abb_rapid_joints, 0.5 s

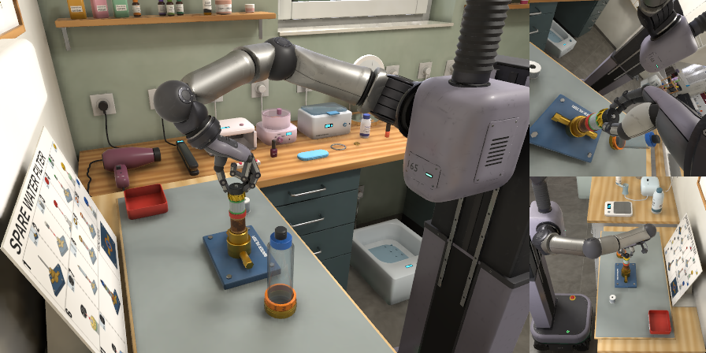R joints 114 31 62 73 -38 -107 -129, 463 -126 186, 0 0 -100, -98 22 0, 24, tips 12 20 105, 20 56 105, 5 58 105, -8 36 46. Torso joints 790. Base. Camera 652 501 533, -33 -83 -45, -93 37 -1
MoveAbsJ [113.6,31.2,62.2,73.4,-38.4,-106.8,-129.3], vmax, fine, tool0;
g_MoveTo 23.8;
Set_thumb [11.7,20.5,104.8];
Set_index [19.9,56.3,105.1];
Set_middle [5.5,57.6,105.0];
Set_ring [-8.2,35.9,46.4];
Set_torso [790.1];
Set_base [0.0,0.0,0.0];

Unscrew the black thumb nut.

MoveAbsJ [124.2,49.0,53.5,92.1,-31.5,-71.8,-81.2], vmax, fine, tool0;
g_MoveTo 42.1;
Set_thumb [12.4,10.4,103.7];
Set_index [19.9,66.1,105.1];
Set_middle [5.7,66.2,104.9];
Set_ring [-8.2,33.8,52.7];
Set_base [-0.1,-0.1,0.0];
